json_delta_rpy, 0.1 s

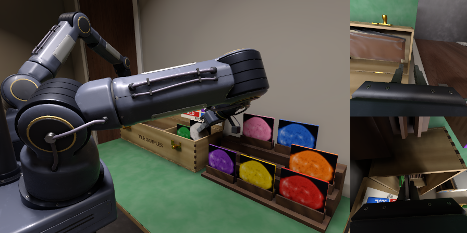R 600 -74 137, 0 73 -68, -100 0 0, 7. L 585 413 188, 21 0 -98, 0 100 0, 28. Base. Camera -38 -610 412, 66 71 -25, 73 -68 -3

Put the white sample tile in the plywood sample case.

{"right": {"position": {"x": 0.0, "y": 0.1, "z": -2.2}, "grip": 0.04}}
